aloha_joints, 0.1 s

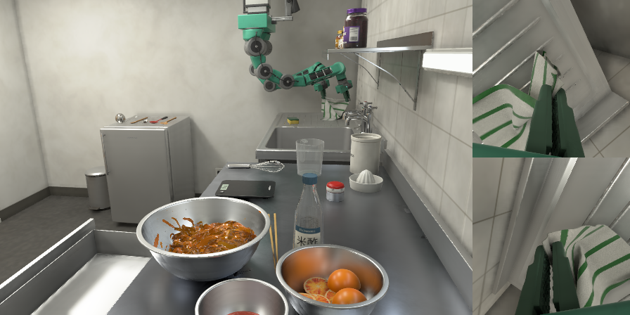R joints -21 20 31 54 150 103 -140, 617 5 1025, 31 16 -94, -73 -59 -34, 6. L joints -14 -17 47 84 113 131 -91, 465 197 1023, 22 27 -94, 74 58 34, 3. Torso joints 588. Base. Camera 332 -2599 1360, -19 94 -27, 98 19 -3
[-0.247, -0.300, 0.819, 1.463, 1.981, 2.287, -1.591, 0.03, -0.359, 0.354, 0.542, 0.945, 2.619, 1.794, -2.440, 0.06, 0.588, 0.000, 0.000, 0.000]

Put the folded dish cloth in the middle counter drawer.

[-0.247, -0.299, 0.819, 1.462, 1.981, 2.288, -1.591, 0.06, -0.358, 0.355, 0.542, 0.945, 2.619, 1.794, -2.440, 0.05, 0.588, 0.000, 0.000, 0.000]
